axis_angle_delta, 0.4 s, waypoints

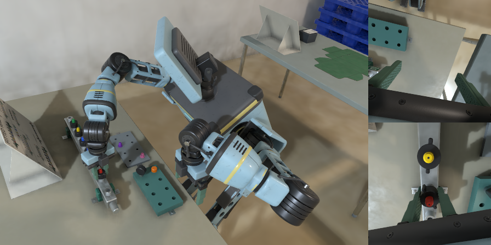R 558 -35 96, 0 1 -100, -98 -22 0, 32. L 381 290 257, 0 1 -100, 0 100 1, 110. Base. Camera 783 802 994, -46 -65 -60, -85 52 8

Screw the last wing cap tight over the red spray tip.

right position: 0.1 0.2 0.0; rotation: -0.01 0.02 -1.00 21.5; gripper: 5.8
left position: 0.0 0.1 0.0
base: 0.0 0.0 0.0
